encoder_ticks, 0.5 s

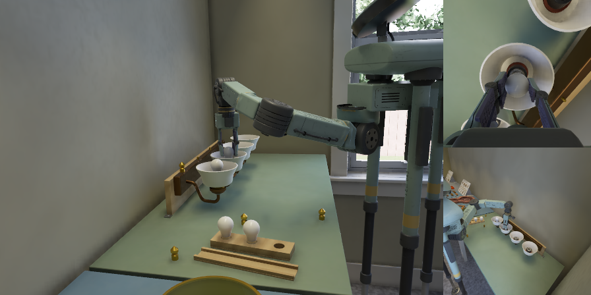R joints -34 105 74 105 71 101 4, 657 -165 164, 0 0 -100, 98 19 0, 39. Torso joints 611. Base. Camera 678 1121 454, 0 -98 -21, -100 1 -5
1661,3239,2891,3242,2861,3197,2094,39,611,0,0,2048

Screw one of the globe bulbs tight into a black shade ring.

1661,3239,2892,3242,2860,3196,2841,38,611,0,0,2048
